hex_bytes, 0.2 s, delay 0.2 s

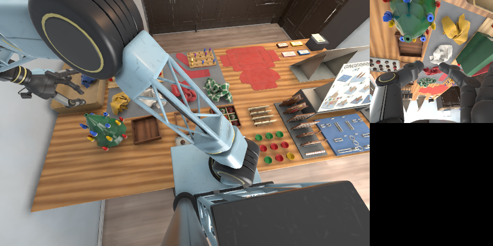R -491 510 384, 31 92 24, -39 -11 92, 31, tips 0 -29 176, 30 124 157, 0 26 178, -30 125 157. Base. Camera 1655, 0 90 43, 100 0 0

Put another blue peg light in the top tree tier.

5B88F891B7F683D7D6C9C800800800800800800800800800800800800800800800
